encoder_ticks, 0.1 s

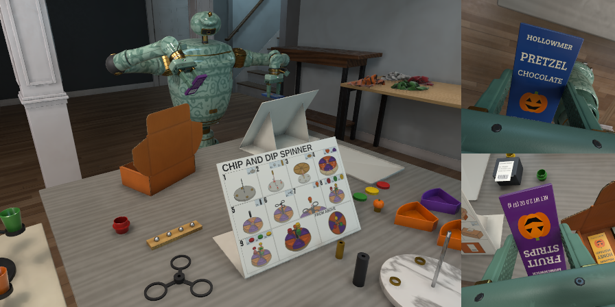R joints 127 80 -95 121 105 -78 54, 524 -341 356, 69 17 -70, 23 -97 -1, 54. L joints 77 74 -61 136 133 -123 104, 357 298 189, 0 -1 -100, 1 -100 1, 64. Torso joints 273. Base. Camera 1720 -1065 617, -73 56 -39, 61 79 -1
3496,2955,965,3426,3240,1160,2663,54,2928,2887,1353,3598,3562,653,3229,64,273,0,0,2048

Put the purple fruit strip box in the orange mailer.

3497,2955,966,3428,3240,1159,2665,45,2927,2889,1354,3599,3562,654,3227,55,273,-1,-17,2053
